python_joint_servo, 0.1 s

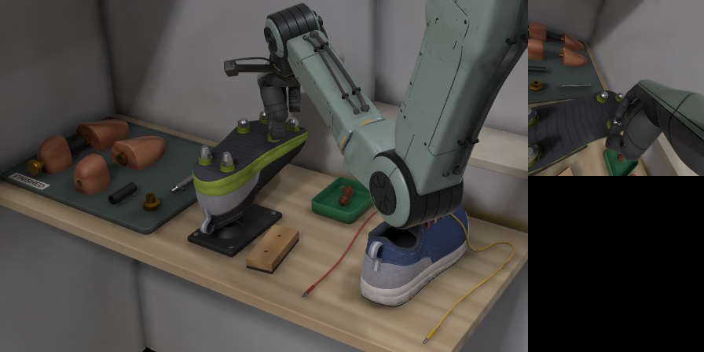R joints 31 14 101 -12 -80 19, 564 -321 959, 0 1 -100, 62 -79 0, 5, tips 23 38 129, 25 70 130, 8 54 76, -14 51 67. Torso joints 754. Camera -183 850 1647, 48 -73 -49, -85 -53 -4
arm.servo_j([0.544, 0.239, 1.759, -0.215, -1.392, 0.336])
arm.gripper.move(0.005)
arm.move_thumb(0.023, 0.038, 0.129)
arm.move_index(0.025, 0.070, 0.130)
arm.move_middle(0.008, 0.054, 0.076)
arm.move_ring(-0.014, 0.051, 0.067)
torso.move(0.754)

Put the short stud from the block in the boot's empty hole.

arm.servo_j([0.491, 0.255, 1.732, -0.358, -1.450, 0.571])
arm.gripper.move(0.000)
arm.move_thumb(0.023, 0.042, 0.127)
arm.move_index(0.025, 0.065, 0.128)
arm.move_middle(0.008, 0.054, 0.075)
